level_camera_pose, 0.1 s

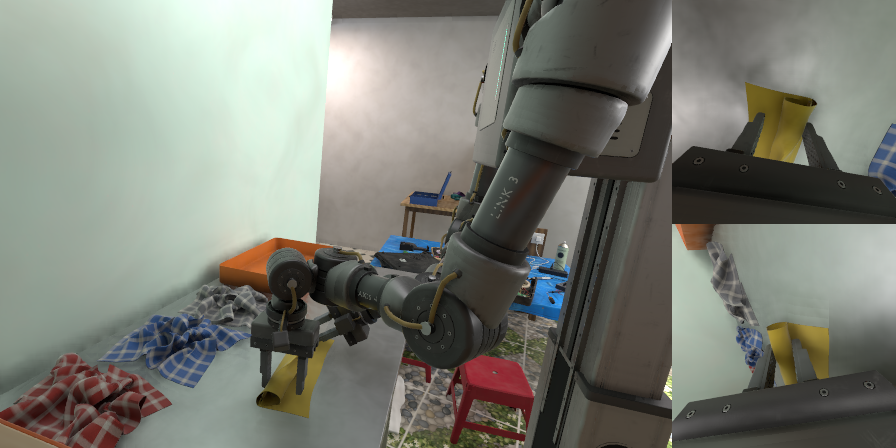R -20 426 754, -80 57 17, 56 82 -12, 24. L -61 425 572, 0 100 0, -98 0 20, 53. Base. Camera 452, 2 21 98, 100 -8 0
R495606439420557517556582488024 L485606393500600500402500520053 B500500500

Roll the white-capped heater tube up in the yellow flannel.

R495606439420557517556582488039
